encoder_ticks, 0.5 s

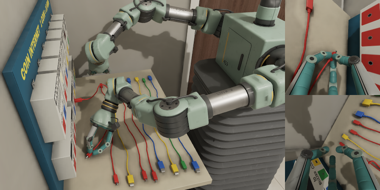R joints 105 11 -126 69 128 -122 -1, 613 -260 974, 5 -70 -71, -5 71 -70, 21, tips 0 -19 147, 16 9 146, -16 9 146. L joints 79 10 -95 75 85 -126 -20, 649 139 873, 46 54 -70, 46 53 71, 5, tips 0 7 144, 11 -4 146, -11 -4 145. Torso joints 341. Base. Camera 556 709 1504, -12 -80 -58, -99 15 0
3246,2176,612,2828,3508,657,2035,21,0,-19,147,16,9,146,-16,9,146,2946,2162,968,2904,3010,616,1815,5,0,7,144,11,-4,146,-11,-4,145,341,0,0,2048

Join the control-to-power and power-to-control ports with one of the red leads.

3246,2176,611,2828,3508,657,2035,22,0,-19,146,17,10,146,-16,9,146,2970,2242,967,3137,2917,661,1692,0,0,1,141,-5,2,136,5,1,136,341,0,0,2048
